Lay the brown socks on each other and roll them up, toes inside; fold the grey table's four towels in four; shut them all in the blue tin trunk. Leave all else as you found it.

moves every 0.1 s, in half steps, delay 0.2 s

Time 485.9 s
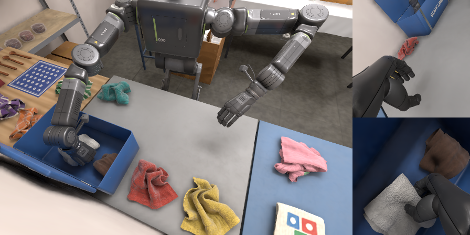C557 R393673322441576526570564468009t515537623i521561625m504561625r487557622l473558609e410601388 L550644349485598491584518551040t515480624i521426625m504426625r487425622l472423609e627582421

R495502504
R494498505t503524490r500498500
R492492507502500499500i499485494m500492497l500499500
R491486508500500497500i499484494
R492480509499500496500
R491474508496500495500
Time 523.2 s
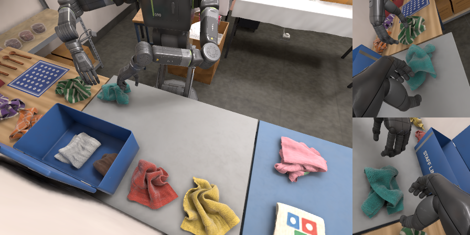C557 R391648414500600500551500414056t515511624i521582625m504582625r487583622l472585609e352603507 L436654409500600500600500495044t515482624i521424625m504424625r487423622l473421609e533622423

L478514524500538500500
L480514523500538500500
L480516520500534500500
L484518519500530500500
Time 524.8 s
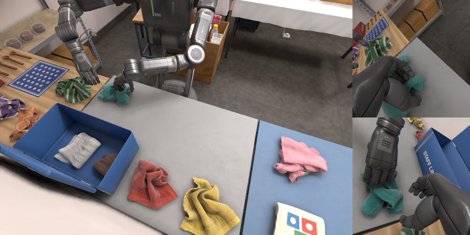C557 R391648414500600500551500414056t515511624i521582625m504582625r487583622l472585609e352603507 L427672417500600500587500450044t515483624i521424625m504424625r487423622l473421609e519628428

hold
Lt500498500i500503500m500502500r500503500l500503500
Lt500495500i500502500m500501500r500506500l500506500
Lt500498500m500502500r500502500l500502500
Lt500495500i500503500r500504500l500504500
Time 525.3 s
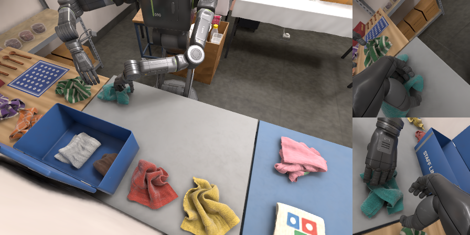C557 R391648414500600500551500414056t515511624i521582625m504582625r487583622l472585609e352603507 L427673417500600500587500450041t515482624i521425625m504425625r487425622l473423609e519628428

L503498500t501491498i500506499m500503499r500504500l500504500
Lt501500500i500501500m501500500r500502500l500502500
Lt500496500i500502500m500502500r500503500l500503500
Lt499502501i500500501m500501501r500501500l500501500
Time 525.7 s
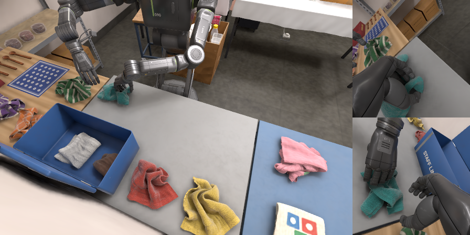C557 R391648414500600500551500414056t515511624i521582625m504582625r487583622l472585609e352603507 L427673417500600500587500450030t516474623i521430625m504427625r487430622l473428609e519628428

L504498502t499500500i500501500m500500501r500502500l500502500
Lt500492498i500505499m500503499r500503500l500503500
L503498500t500499500i500501500m500501500r500501500l500501500
Lt501495499i500503499m500502499r500502500l500502500
L503496500t500503501i500500501m500501500r501500500l500500501
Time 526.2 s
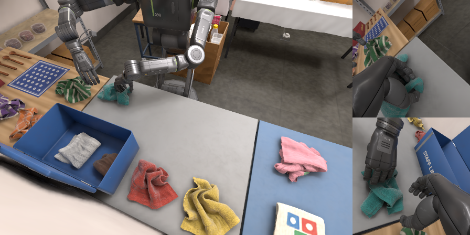C557 R391648414500600500551500414056t515511624i521582625m504582625r487583622l472585609e352603507 L427673417500600500587500450025t515471623i521432625m504430625r487433622l472431609e519628428

Lt500501500i500500501m500500501r500502500l500502500
Lt500494499i500503499m500502500r500502500l500502500
Lt500501501i500501500m500504500r500499500l500499500
Lt500500501i500503500m500505500r500501500l500501500
Lt500503501i500500501m500502500
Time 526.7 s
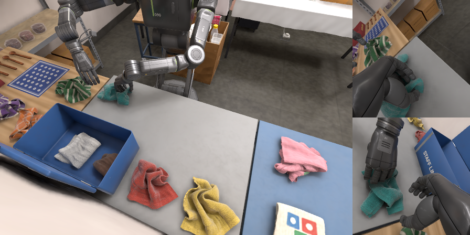C557 R391648414500600500551500414056t515511624i521582625m504582625r487583622l472585609e352603507 L427673417500600500587500450024t515471623i521433625m504430625r488435622l472433609e519628428

L503498500t500492498i500504499m500501499r500505500l500505500
Lt500499500i500501500m500502500r500501500l500501500
Lt500497499i500503499m500501500r500504500l500504500
L504498502t501492498i500506499m500503500
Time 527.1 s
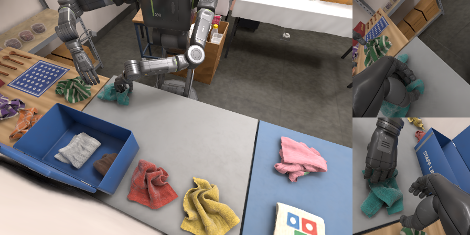C557 R391648414500600500551500414056t515511624i521582625m504582625r487583622l472585609e352603507 L428673417500600500587500450017t515468623i521437625m504435625r488437622l472435609e519628428

Lt502483494i500510497m500505498r500504500l500503500
Ll500502500
Li500506498m500504499r500502500l500502500
Lt501490497
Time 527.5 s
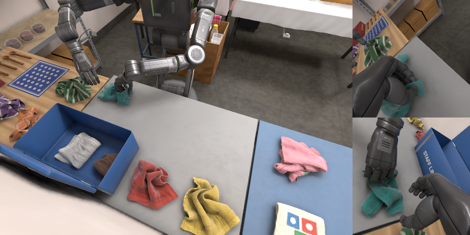C557 R391648414500600500551500414056t515511624i521582625m504582625r487583622l472585609e352603507 L428673417500600500587500450005t516460621i521442624m504439624r488441622l472438609e519628428

Li499507498r500501500
L503498500t501489497i499508498r500502500l500502500
Lt501489496m500503499
Li500509497m500504499r500502500l500502500
Lt501488495i500510497r500502500
Lm500504499l500501500
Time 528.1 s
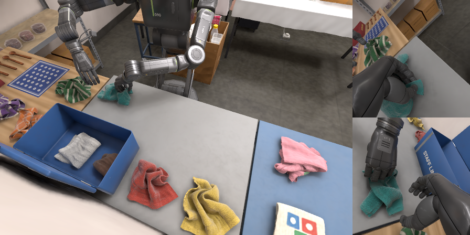C557 R391648414500600500551500414056t515511624i521582625m504582625r487583622l472585609e352603507 L428673417500600500587500450003t516459622i521441625m504441624r488444622l472442609e519628428

hold
Lt501487495l500501500
Li499510497m500504499r500501500
Ll500501500
Lt501486495r500502500
Li500511496m501504498l501501500
Rt500503500i500497500m500497500r500497500l500498500 Lm501505498
R501496502t500506500m500499500l500497500 L503494500t501485494l500501500
R501496502499502498500t500502500i500498500m500498500l500499500 L503490500
R498494501500502497500t500505500i500498500l500499500 L504484499500498500500
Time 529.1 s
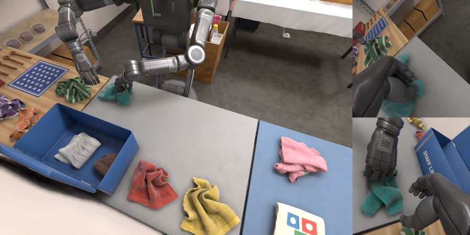C557 R391648414500600500551500414053t515513624i521580625m504581625r487581622l472584609e352603507 L428673417500600500587500450003t517460623i522442625m504442625r488446622l473444609e520628428

R498494501502502496500t500499500i500500501 L506478498
R497492500503504495500 L507472496500496500500e508484491
R499492498503504495500 L506468495498494501500
R496490498503504495500i500500499 L506464495498494501500
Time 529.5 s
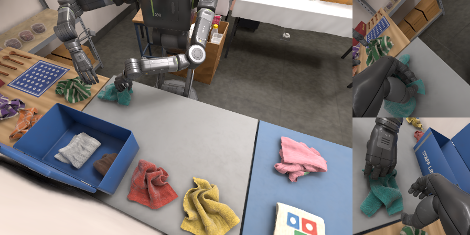C557 R390648414503600501550500413049t515515624i521579626m504580625r487580622l472582609e352603507 L429669416500600500587500451003t517460623i522442625m504442625r488447622l472445609e521626427

R494490500503504495500 L507460496501494502500
R496488501503506492500 L509458495501494502500
R497488500503506492500 L508458493500494500500
R499488498503508492500 L509456492500490500500
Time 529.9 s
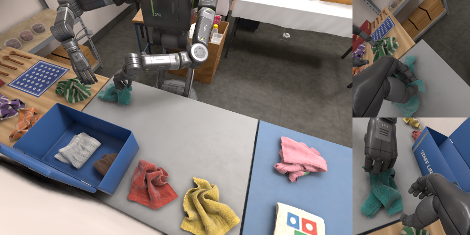C557 R389646414507600503547500412050t515514624i521579625m504580625r487580622l472582609e352603507 L429663415500600500589500455003t517460623i522442625m504442625r488447622l472445609e522624425

R503488497503508492500 L513456491500488500500
R507488496504512489500e499492498 L518454487500486500500
R512486495504514486500 L521452485500484500500
R515484495503516485500 L523448480501480502500
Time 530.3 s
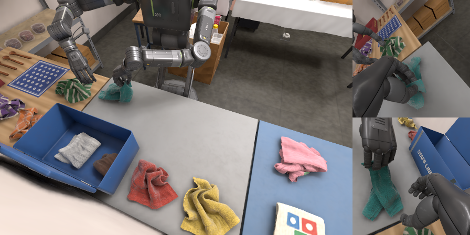C557 R390644413515599506541499409050t515514624i521579625m504580625r487580622l472582609e352602507 L432653412500600500593500462003t516460623i522442625m504442625r488447622l472445609e526620423

R520484496501516483500 L527446479500478503500
R523486496501518483500 L527446479500476503500
R523486496503518482500 L529446478498474501500e531472487
R522484495503518482500 L529446478500474500500
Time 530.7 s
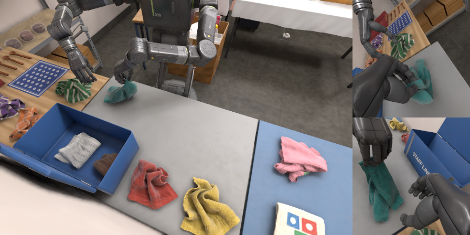C557 R393642412527596505530497405050t515514624i521579625m504580625r487580622l472582609e352602507 L436643408498600500597502477003t516460623i522442625m504442625r488447622l472445609e531617421

R523484493503520482500 L530444477501476502500
R523484493501520483500 L529444478500476503500
R523486496501518483500 L529446478500476503500
R523486496503518482500 L529446478500476500500
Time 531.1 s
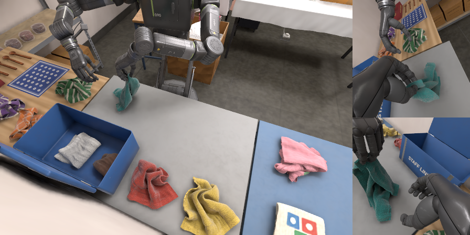C557 R397639411538592503518496402050t515514624i521579625m504580625r487580622l472582609e352602507 L441634404498600500600502492003t516460623i522442625m504442625r488447622l472445609e536612419

R523486496503518482500 L530446477500474500500
R525484495503520482500 L530444477500474503500
R522484495503518485500 L527450479500476503500
R516488497502512490500 L518464487l500501500
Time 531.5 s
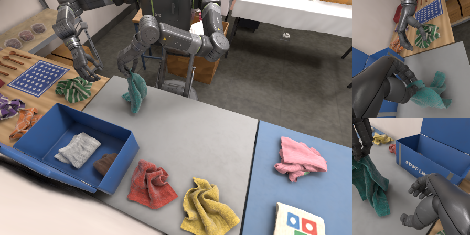C557 R402636409549587499505496400050t515514624i521579625m504580625r487580622l472582609e352603508 L447623399497600499599503510003t515460623i522442625m504442625r488447622l472445609e541607418

L507484496500494500500
hold
hold
hold
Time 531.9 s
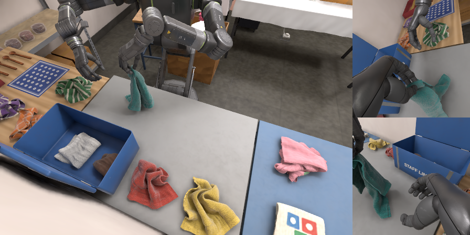C557 R405635409554584496497497400050t515514624i521579625m504580625r487580622l472582609e352603508 L449617396496600499598504519003t515460623i522442625m504442625r488447622l472446609e543604417

R513492500499508493500 L515478493498490501500
R521488497501514486500 L524458482498480501500
R527488495501518483500 L530448477500474503500
R530488492498518483500 L529450478500472503500
